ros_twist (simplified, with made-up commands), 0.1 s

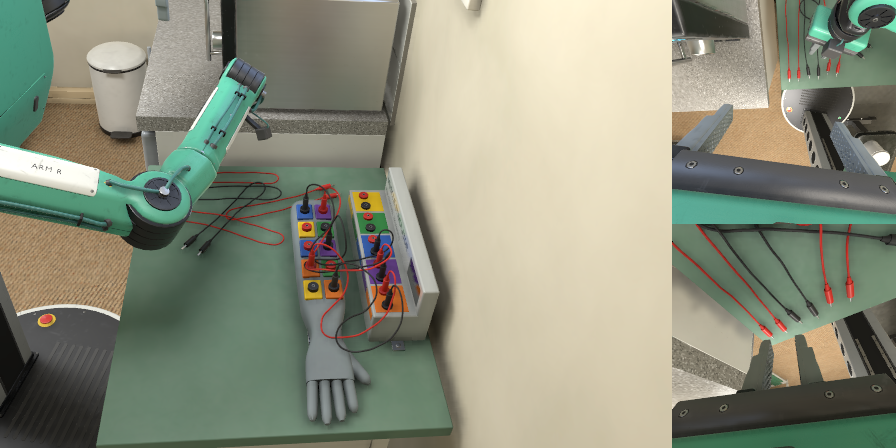R 389 247 125, -44 6 -90, -12 -99 -1, 25. L 321 329 411, 0 0 -100, 0 -100 0, 110. Camera 731 -821 931, -2 74 -67, 99 12 10

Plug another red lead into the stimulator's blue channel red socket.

right_twist: {linear: {x: -0.097, y: 0.046, z: -0.092}, angular: {x: 0.08, y: 0.67, z: -0.14}}
right_gripper: {position: 0.025}
left_twist: {linear: {x: 0.000, y: 0.000, z: 0.000}, angular: {x: 0.00, y: 0.00, z: 0.00}}
left_gripper: {position: 0.110}
